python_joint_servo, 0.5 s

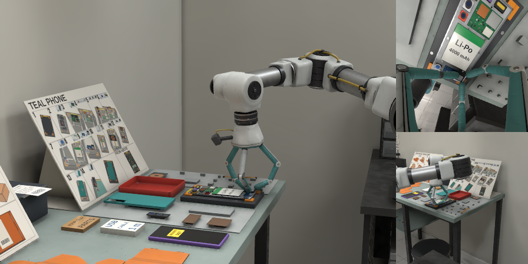R joints 118 49 -103 110 -81 91 -30, 491 -173 -2, -6 -8 -100, -1 -100 8, 19, tips 0 -14 167, 14 9 167, -15 9 168. Torso joints 186. Base. Camera 153 1343 476, 30 -93 -19, -95 -30 0
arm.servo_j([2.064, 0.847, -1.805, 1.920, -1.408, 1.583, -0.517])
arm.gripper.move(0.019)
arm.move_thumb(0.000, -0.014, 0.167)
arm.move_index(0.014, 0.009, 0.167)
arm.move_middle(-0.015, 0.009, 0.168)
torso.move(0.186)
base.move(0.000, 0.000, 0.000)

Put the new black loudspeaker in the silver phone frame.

arm.servo_j([2.052, 0.899, -1.787, 1.957, -1.430, 1.524, -0.526])
arm.gripper.move(0.004)
arm.move_thumb(0.000, -0.007, 0.163)
arm.move_index(0.004, 0.001, 0.162)
arm.move_middle(-0.001, 0.002, 0.160)
